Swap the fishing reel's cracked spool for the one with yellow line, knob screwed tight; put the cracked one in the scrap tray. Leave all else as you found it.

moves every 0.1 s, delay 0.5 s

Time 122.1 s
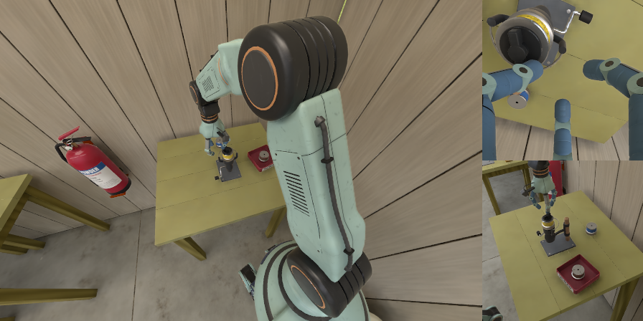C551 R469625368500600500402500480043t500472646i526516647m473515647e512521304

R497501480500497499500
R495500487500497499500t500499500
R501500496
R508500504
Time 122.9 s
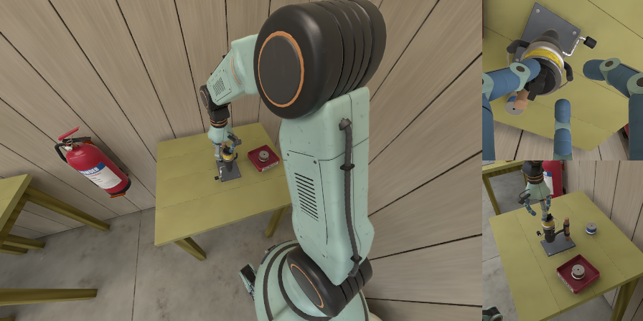C551 R477625361500600500405500469046t500468647i526516647m473515647e517517299

R500500500
hold
hold
R498499499
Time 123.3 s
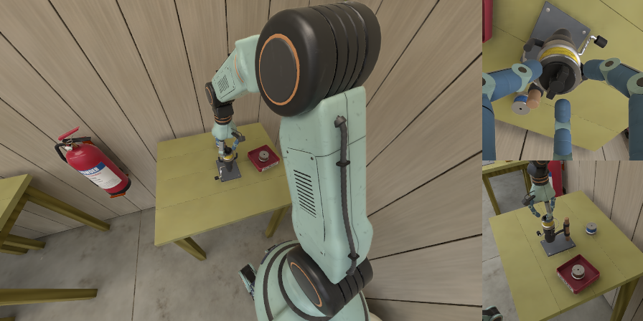C551 R480625366500600500405500469045t500469647i526515647m473515647e517518301

R497498498
R496498494
R495499490
R493500487
R491501487
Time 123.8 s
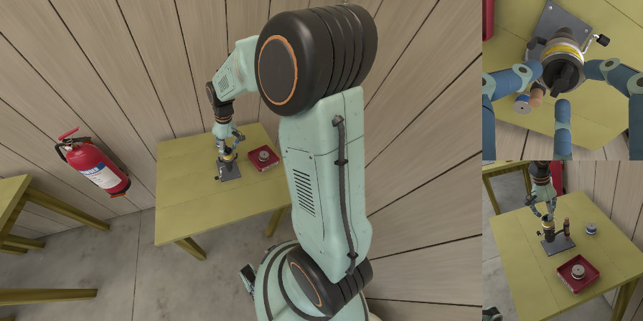C551 R480625366500600500405500469045t500470647i526515647m473515647e517518301

R487501490500501501500
R483500493t500502499
R481500501
R483501510t500505498
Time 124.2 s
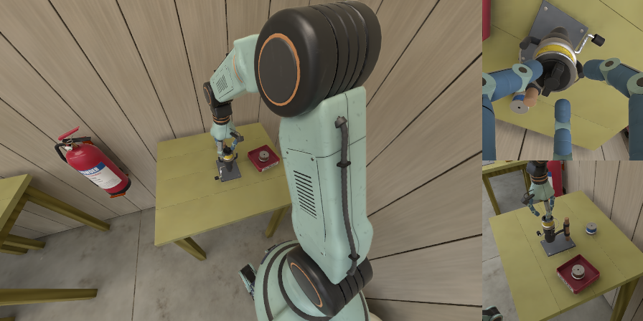C551 R478625363500600500405500469045t500470647i526515647m473515647e516517299

R488501518500500500500t500509498
R495501523t500509498
R500500525t500509498
R502500524t500507499
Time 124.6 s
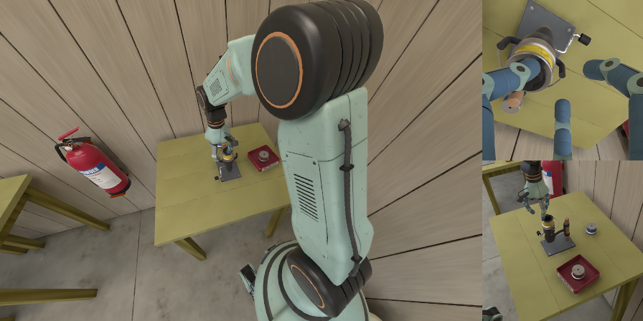C551 R473625359500600500405500470047t500466648i526516647m473515647e515517298

R496500526
R491500528t500499500
R496500530
R510503520t500492502
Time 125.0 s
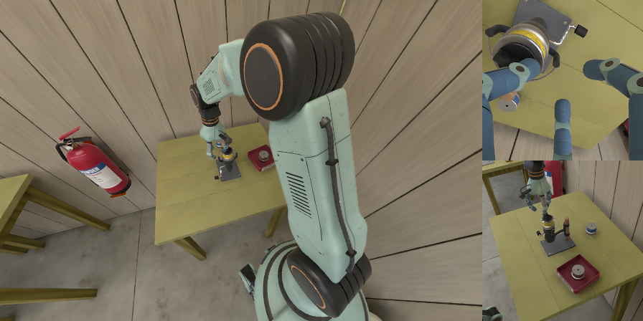C551 R469625363501600498404501473046t500468647i526516647m473515647e512520304

R521499504t500495501
R526498493
R522500486t500498501
R514501483500500500500
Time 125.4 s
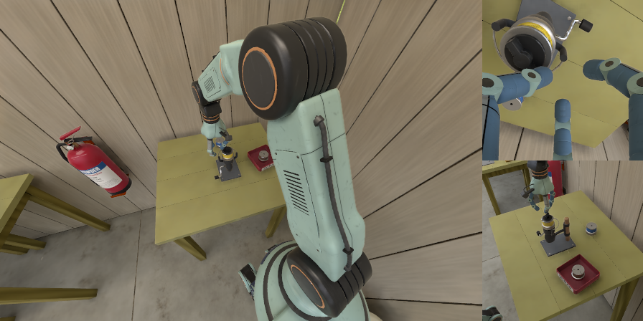C551 R469624369500600500403500474039t500479644i526516647m474515647e511522306

R506501487
hold
hold
hold
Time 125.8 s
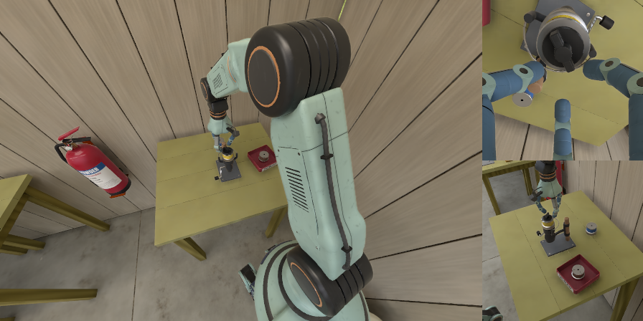C551 R476625372500600500404500471044t500471646i526516647m474515647e514521306

hold
R500501500500501500500t500507500i495497500m505497500
Rt500513500i490494500m510494500
R501501500500502500500t500512500i490494500m510494500
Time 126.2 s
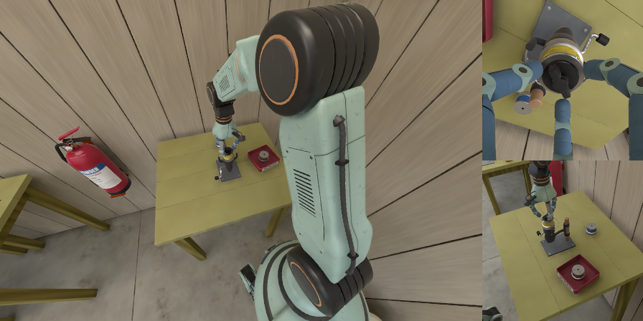C551 R480626366500600500404500471045t500470647i526516647m474515647e517518302

Rt500504498i495497498m505497498
R500501499500502500500t500513493i484491491m517490491
Rt500523486i472484480m530483479
R499500500500502500500t500522489i474485483m528485482
